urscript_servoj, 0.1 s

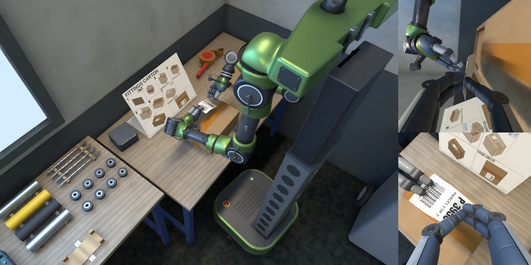R joints -14 0 102 49 -103 56, 466 0 196, 30 36 -88, 76 -65 0, 0, tips 0 -4 144, 12 5 146, -12 4 146. L joints 16 -5 88 46 -90 -99, 449 99 189, 17 -98 -7, -1 7 -100, 0, tips 0 6 145, 12 -7 146, -12 -7 146. Torso joints 768. Base. Camera -245 797 1368, 41 -41 -82, -70 -71 1
servoj([-0.2521, 0.0078, 1.7872, 0.8508, -1.7966, 0.9827]) # right
rq_move(255) # right
set_thumb([0.000, -0.004, 0.144]) # right
set_index([0.012, 0.005, 0.146]) # right
set_middle([-0.012, 0.004, 0.146]) # right
servoj([0.2738, -0.0797, 1.5354, 0.7959, -1.5642, -1.7244]) # left
rq_move(255) # left
set_thumb([0.000, 0.006, 0.145]) # left
set_index([0.012, -0.007, 0.146]) # left
set_middle([-0.012, -0.007, 0.146]) # left
set_torso([0.768])
set_base([0.000, 0.000, 0.0000])

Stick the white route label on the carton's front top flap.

set_thumb([0.000, -0.002, 0.144]) # right
set_index([0.012, 0.004, 0.146]) # right
set_middle([-0.012, 0.002, 0.145]) # right
servoj([0.2463, -0.0831, 1.5318, 0.7210, -1.5186, -1.7050]) # left
set_thumb([0.000, 0.000, 0.142]) # left
set_index([0.012, -0.002, 0.144]) # left
set_middle([-0.012, -0.001, 0.144]) # left
set_base([0.000, 0.000, 0.0002])
